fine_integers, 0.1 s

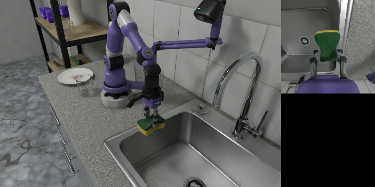R 204 199 978, 1 0 -100, -71 -71 -1, 39. Camera 810 286 1491, -82 -17 -54, -20 98 -1
20411,19920,97833,-28976,11975,-87,3879

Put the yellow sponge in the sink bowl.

15319,18893,97533,-29009,11982,-33,3730
